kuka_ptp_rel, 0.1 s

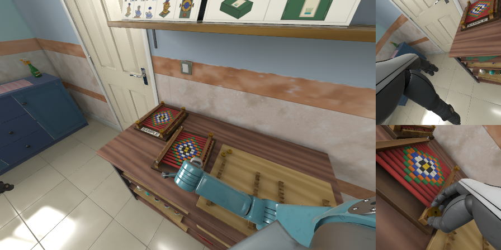R joints 16 16 -43 118 -19 -111 77, 393 -166 876, 0 0 -100, 74 -67 0, 19, tips 15 29 124, 25 63 126, 6 64 125. L joints 119 93 -105 142 68 -73 52, 367 336 1105, 0 0 -100, -100 0 0, 96, tips 15 12 123, 21 -106 124, 4 -106 125. Torso joints 367. Base. Head -22 41. Camera 127 -32 1432, 70 -28 -65, -37 -93 0

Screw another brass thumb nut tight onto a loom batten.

R: GRIP(4.2)
R: SET_thumb({thumb_x -2.9, thumb_y -12.7, thumb_z 6.9})
R: SET_index({index_x 1.1, index_y 8.2, index_z 4.1})
R: SET_middle({middle_x 0.5, middle_y 6.1, middle_z 4.1})
